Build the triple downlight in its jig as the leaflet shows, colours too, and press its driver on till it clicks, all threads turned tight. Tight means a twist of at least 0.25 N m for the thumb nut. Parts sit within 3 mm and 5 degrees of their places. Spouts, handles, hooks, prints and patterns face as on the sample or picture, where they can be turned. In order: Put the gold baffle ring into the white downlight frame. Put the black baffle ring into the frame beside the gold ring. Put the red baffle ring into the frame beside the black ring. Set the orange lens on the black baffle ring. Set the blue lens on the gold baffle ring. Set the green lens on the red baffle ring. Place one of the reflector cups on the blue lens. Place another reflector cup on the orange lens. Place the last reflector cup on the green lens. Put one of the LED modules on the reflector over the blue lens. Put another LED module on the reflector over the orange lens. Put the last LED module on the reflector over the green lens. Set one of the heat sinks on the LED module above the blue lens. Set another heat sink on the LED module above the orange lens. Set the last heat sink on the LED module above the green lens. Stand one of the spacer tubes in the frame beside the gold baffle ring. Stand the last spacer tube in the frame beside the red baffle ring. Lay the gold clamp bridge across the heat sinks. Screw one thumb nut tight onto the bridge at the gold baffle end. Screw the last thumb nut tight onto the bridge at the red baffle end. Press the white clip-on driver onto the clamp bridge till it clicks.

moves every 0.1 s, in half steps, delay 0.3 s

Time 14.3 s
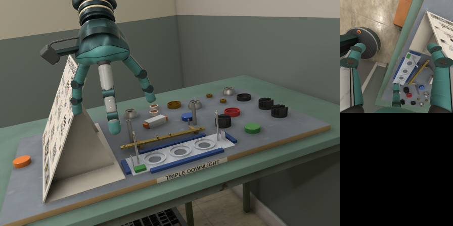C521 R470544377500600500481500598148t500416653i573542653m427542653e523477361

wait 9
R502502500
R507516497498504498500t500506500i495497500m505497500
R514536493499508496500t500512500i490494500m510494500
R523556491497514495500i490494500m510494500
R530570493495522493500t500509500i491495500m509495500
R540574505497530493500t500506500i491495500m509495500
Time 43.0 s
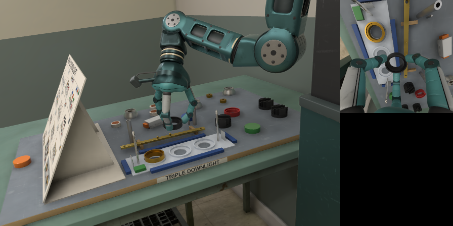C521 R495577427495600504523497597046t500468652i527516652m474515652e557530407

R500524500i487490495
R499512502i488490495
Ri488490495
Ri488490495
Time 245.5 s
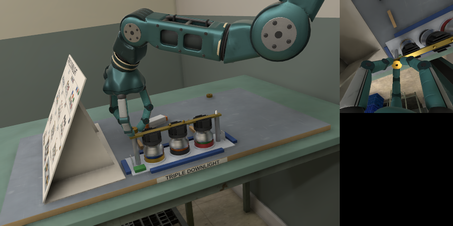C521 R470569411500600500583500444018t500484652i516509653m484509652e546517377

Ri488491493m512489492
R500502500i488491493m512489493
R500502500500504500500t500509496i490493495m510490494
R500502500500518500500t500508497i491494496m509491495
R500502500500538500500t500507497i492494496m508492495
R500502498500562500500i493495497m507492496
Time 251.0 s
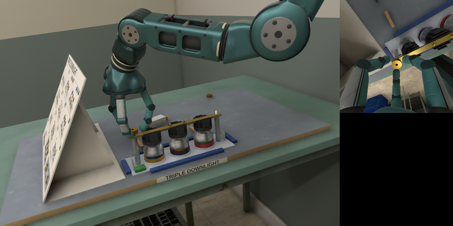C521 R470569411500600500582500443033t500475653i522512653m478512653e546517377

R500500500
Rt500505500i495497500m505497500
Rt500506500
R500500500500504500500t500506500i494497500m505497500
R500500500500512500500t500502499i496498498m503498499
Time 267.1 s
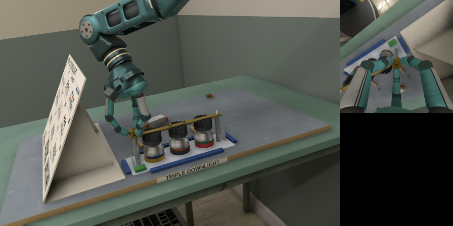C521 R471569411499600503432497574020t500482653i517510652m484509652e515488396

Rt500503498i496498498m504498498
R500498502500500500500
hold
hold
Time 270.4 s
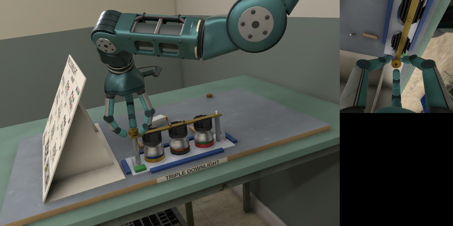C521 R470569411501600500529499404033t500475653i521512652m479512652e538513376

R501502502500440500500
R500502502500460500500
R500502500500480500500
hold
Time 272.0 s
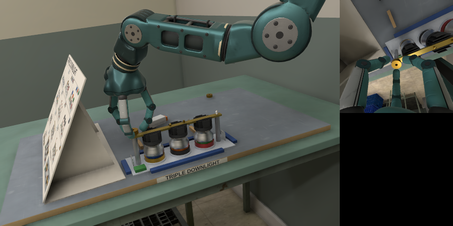C521 R470569411500600500583500444033t500475653i521512652m479512652e546517377

Rt500506500i496498500m504498500
R500500500500502500500
R500500500500510500500t500506500m504498500
R500500500500522500500t500504500i496498500m504498500
R500500498500544500500t500503499i498499499m503499499
R500500498500566500500t500505497i494497497m506496497
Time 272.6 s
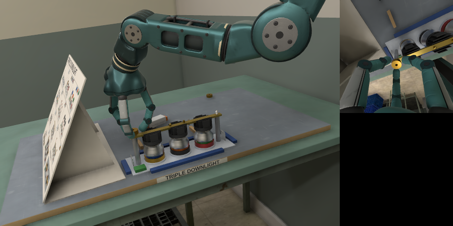C521 R470569411500600500582500443025t500480653i519511652m481511652e546517377

R500500498500586500500t500504498i496498498m504497498
R500500498500600498500t500505498
R500498500500608500500i496498499m504498499
R500498500500610500500t500506498m505497498
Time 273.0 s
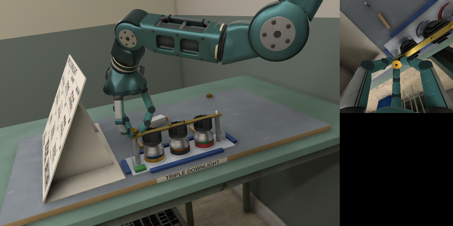C521 R470569411499600500557500418020t500482652i516509651m484509652e542515376

R498500500500610500500i495497498
R498500500500610500500i494496497m506496497
R498498500500610500500
R498498500498610500500t500506498
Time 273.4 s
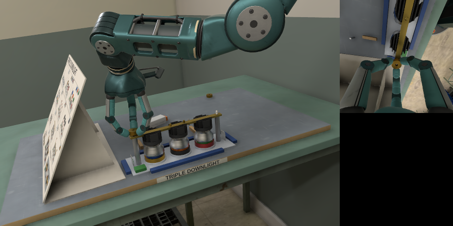C521 R470569411500600500483500401020t500482652i516509652m484509652e530508377

R498498501498608501500m505497498
R500498502497610505500
R500498500498610508500
R500498500499610506500
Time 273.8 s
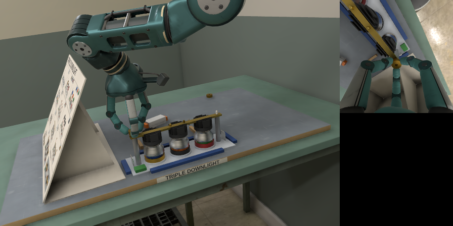C521 R470569411500600500418500443020t500482653i516509652m484509652e516494383

R500498500499610504500
R498498501500608502500
R498498501498596500500
R500498502498582500500t500506497i495496498m506496497
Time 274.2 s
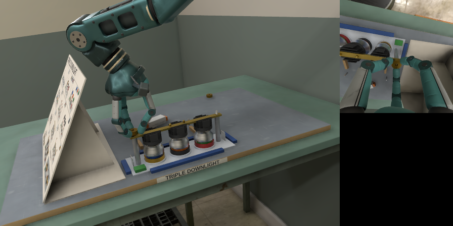C521 R470569411496600501402496518020t500482653i516509652m484509652e512486391

R500498502498560500500
R500498500498540500500i496496498m505497497
R500498500500522500500i495495497m505496497
Ri494495497
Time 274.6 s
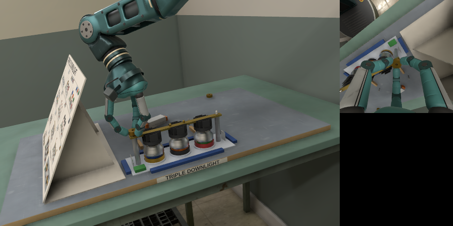C521 R470569411498600503433497574020t500483653i516509652m484509652e515488396

Ri495495497
Ri495495497
Ri495495497
Ri495495497
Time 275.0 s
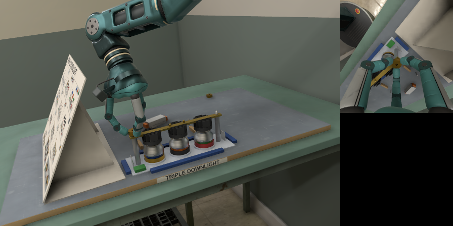C521 R470569411499600503444497583020t500483652i516509652m484509652e517489396

R500498502i495495497
Rt500504498i497496498m503498498
R500496502i497496498
Rt500505498i497496498
Ri497496498m503498499
Ri497496498
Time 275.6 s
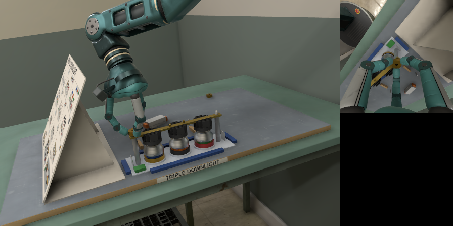C521 R470569411499600503443497582020t500482653i516509652m484509652e517489396

Rt500503499i498498499m501499499
R500498500500498500500t500499500i499500500m500500499
R500498500500492500500i501500500m499500500
R500498502500482502500t500498500i502501500m498501500
R500498500500466502500t500498499m498501500
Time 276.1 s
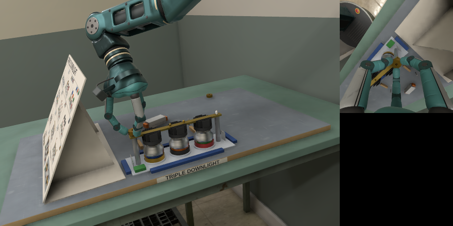C521 R470569411499600503443497582021t500481653i517510652m484509652e517489396

R500498500502444500500t500498499i503502500m497502500
R500498500502422500500t500495499i503502500m497502500
R500500500502404500500t500496500m497502501
R500502498500396498500i502501500
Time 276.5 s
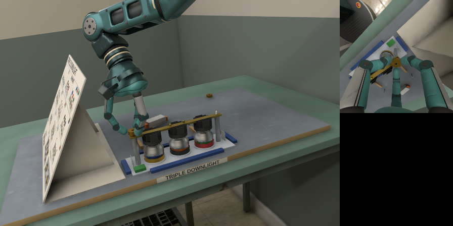C521 R470568411497600502425496566026t500478652i518511652m482510652e514487395

R500500498499392496500
R500500498499390494500
R500502498501390494500
R500500498503392497500
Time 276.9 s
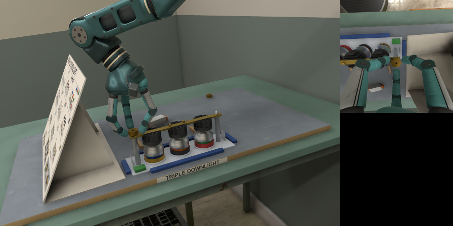C521 R470568412496600500400496500032t500475652i521512652m479512652e512487390

R502500499502392499500
R502500499502392499500
R504500499502390499500
R502500499502390500500
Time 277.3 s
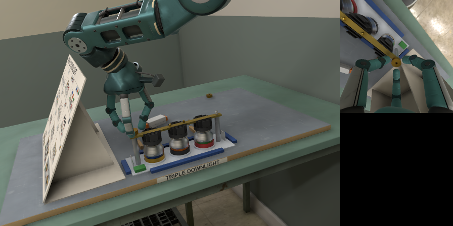C521 R470568411499600499429499429033t500475652i521512652m479512653e520499381

R502500500500392500500
R502500500500392500500
R502500500500392500500
R502502500500398502500
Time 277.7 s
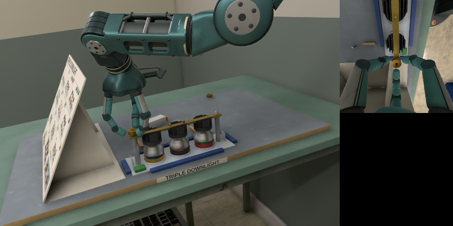C521 R470568411500600500500500400033t500475652i521512652m479512653e534511376

R500500502500412502500
R500502502502430500500
R500502502502450500500
R501502502500470500500
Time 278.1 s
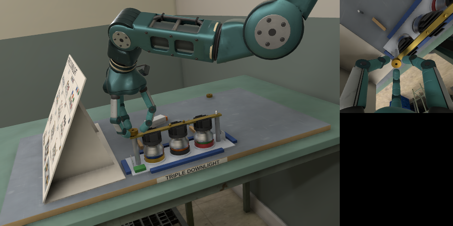C521 R470569411500600500566500425033t500475652i521512652m479512653e544516376

R502500500500486500500
hold
R500500500
hold
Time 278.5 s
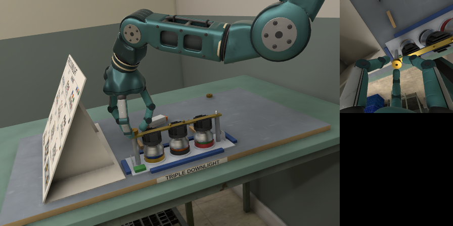C521 R470569411500600501583501444033t500475652i521512652m479512653e546517377

Rt500505500i496498500m505497500
R500500500498502500500
R500500500498506500500t500505500
R500500500500514500500t500505500i496498500m503498500
R502502500500532500500t500501499i498499499m504498498
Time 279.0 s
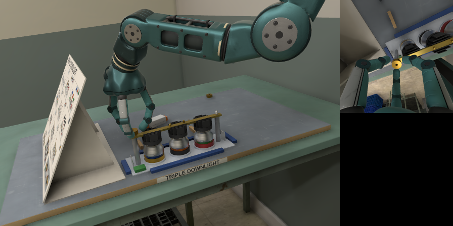C521 R470569411500600500583500444027t500478652i519511652m482511653e546517377

R502502499500556500500t500504498i495497497m508496496
R500502498500578500500t500502498m507496496
R498500500500594498500t500504499i497498499m505497498
R498498501500606498500
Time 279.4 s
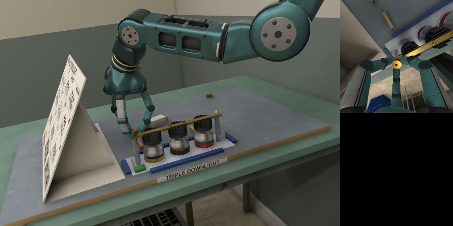C521 R470569411500600500568500427021t500481652i516509651m484509652e545516376

R498498501500610500500t500504499i497498499m505497498
R500500500502610500500t500504498i495497498
R500500500500610500500t500504498m506496497
R498500501500610500500
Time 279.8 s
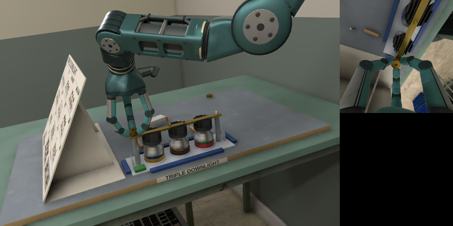C521 R470569411500600500503500400020t500482652i516509652m484509652e534511376

R498500501500610500500i495497498
R500498502500610500500i495496498m506496498
R500498502497610503500
R500498502497610505500
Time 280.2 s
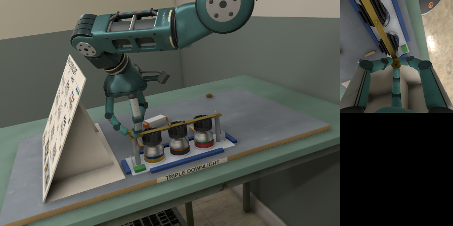C521 R470569411500600500431500428019t500482652i516509651m485509652e521500381

R500498502498610508500
R500498502499610506500i495496497m505496497
R500498502499610504500i495495497
R500498500500604502500i495495497
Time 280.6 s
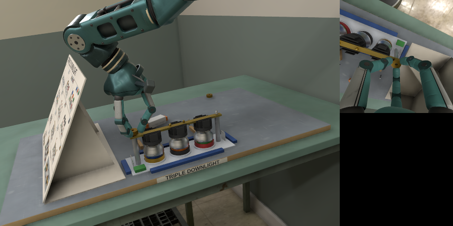C521 R470569411497600501400497498020t500481652i516509652m485509652e512487389

R500500500498590501500i495495497m505496498
R500500502498572501500i495495497m505496498
R500500502498552501500i495495497
R498500500498532501500i495494497
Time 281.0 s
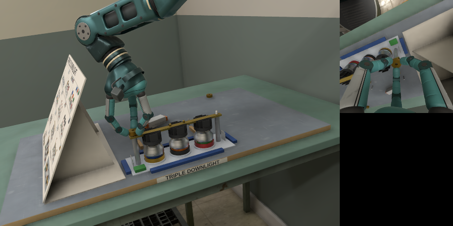C521 R470569411498600503424496565020t500481652i516509652m485509652e514487394

R498500500i495494497
Rt500504499i496495497m504497498
Rt500503499i497496498m502498498
Ri497496498m502498498
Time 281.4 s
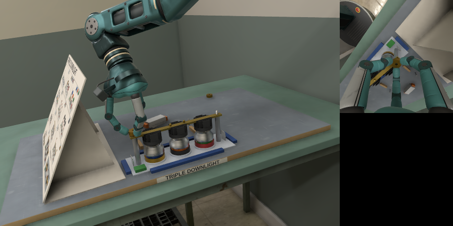C521 R470569411499600503443497582020t500481652i516509652m485509653e516489396

Ri497496498m503498498
Ri497496498m503497499
R498500501i497496498m503497499
Ri497496498m503497499
Ri497496499m503497499
Ri497496499m503497499
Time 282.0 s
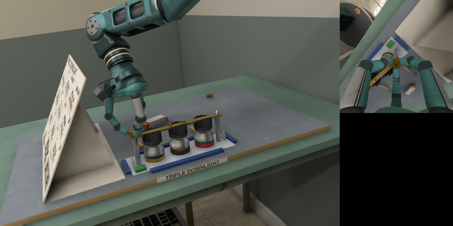C521 R470569411498600502443497582020t500481652i516509651m484509653e516489396

Ri497496499m503497499
Rt500503499i498497499m502498499
Rt500501499i499499499m501499499
R498500500500498500500t500499500i501500500m499500500
R500500500500488500500t500499500i501501500m499501500
R500500500502476500500t500498500i502501500m498501500
R500498500502454500500t500498500i503502500m498501500
R500498500501432502500t500496500i504502500m496502500
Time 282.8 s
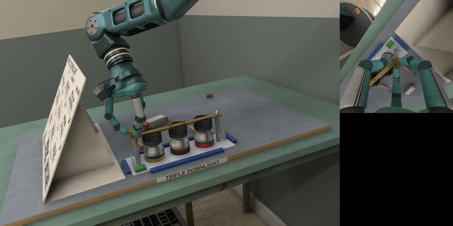C521 R470569411498600502442497581022t500480652i516509652m483510653e516488396

R500498500501412502500
R502500500500400500500
R500500498501394496500m498501500
R499500498501390494500i501501500
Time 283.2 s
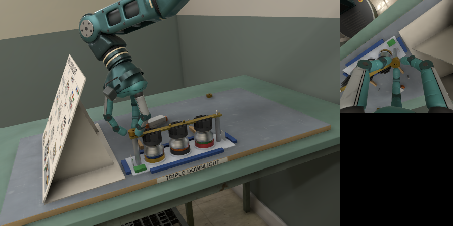C521 R470569412496600502416495553028t500476652i519511652m481511653e513486393

R500502498501390494500
R500500500501392494500
R502500499503392495500
R500500498502392499500
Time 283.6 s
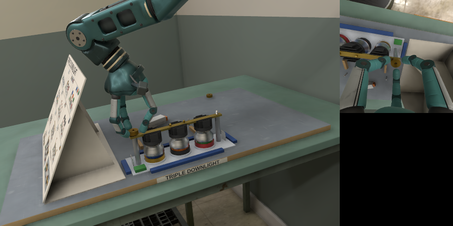C521 R470569411497600500402497480032t500475652i521512652m479512653e514490386

R502500499502392500500
R502500499502392500500
R502500499502392500500
R502500500500390500500
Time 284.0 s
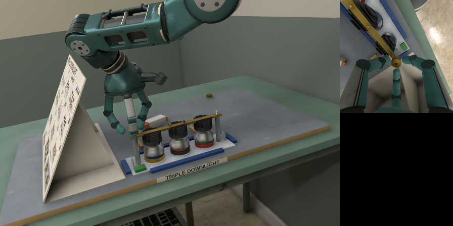C521 R470569411500600500445500417033t500475652i521512652m478513653e525504379

R502500500500390500500
R501500502500394500500
R501500502500406500500
R501502502501420502500
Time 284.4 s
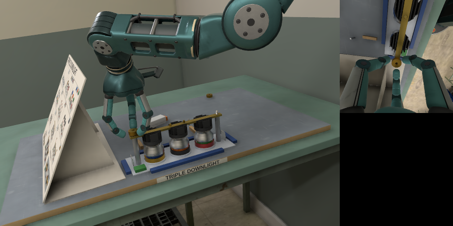C521 R470569411500600500520500402033t500475652i521512652m478513653e538513376

R500502502501440502500
R500502500500460500500
R500502500500480500500
R502502500500492500500
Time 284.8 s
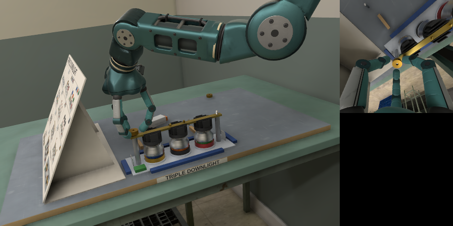C521 R470569411499600500575501434033t500475652i521512652m478513653e546517377

R502500500
hold
hold
hold
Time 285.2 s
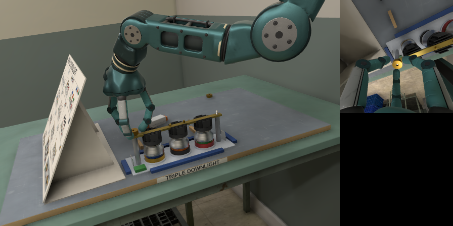C521 R470569411499600500583501445033t500475652i521512652m478513653e546517377

hold
R502500499
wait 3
Rt500502500i498499500m504498499
R500500500500504500500t500505500i497498500m505497499
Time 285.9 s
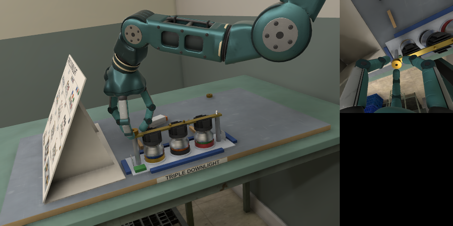C521 R470569411500600500583501445033t500475652i521512652m478513653e546517377

R500500500500510500500
R500500500500520500500t500505500i496498500m504497500
R500500500500544500500t500504500i496498500
R500500500500566500500t500501499i499499499m502499499
R500500498500588500500t500504498i495497498m506497497
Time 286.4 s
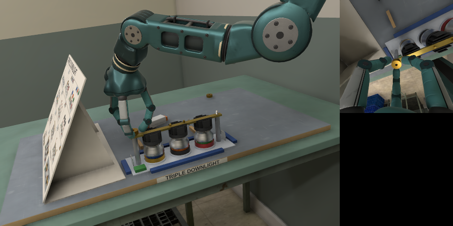C521 R470569411500600500580500441025t500480652i519511652m482510652e546517377

R500500498500602500500i495497497
R500500500500608500500t500506498i495497498m506496497
R498500500500610500500
R498500500500610500500
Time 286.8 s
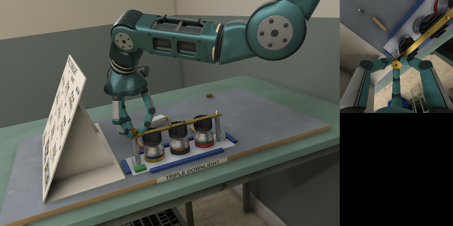C521 R471569411500600500541500409021t500481652i516509651m484509652e540514376

R498498500500610500500
R500498502498610500500
R500500502498610500500
R500498502498610501500
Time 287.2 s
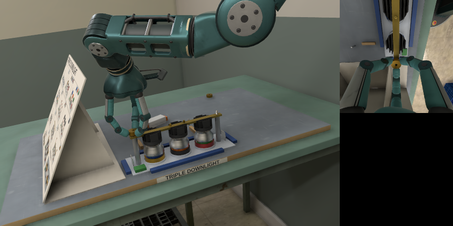C521 R470569411499600500464500407020t500481652i516509651m484509652e526505378

R500498500497608503500
R500498500499610506500
R500498500499610506500
R500498502501610504500
